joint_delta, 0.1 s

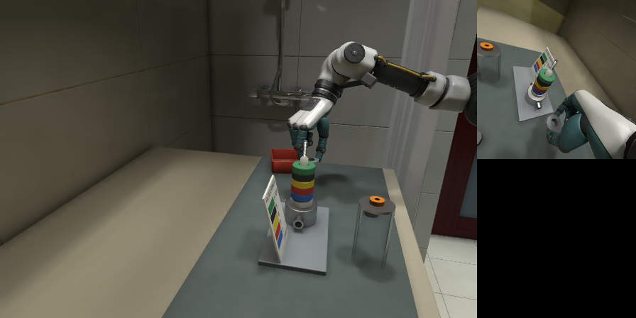R joints 31 34 77 57 -83 -33, 538 -397 117, -6 10 -99, 86 51 0, 16, tips 15 25 124, 15 68 125, 7 44 66, -9 40 58, -21 39 53. Torso joints 448. Base. Camera 718 346 410, -2 -93 -37, -100 2 -1

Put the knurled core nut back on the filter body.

R554492524507418503485t501510498i501489498m500500498r500501498l500501499 B500500500
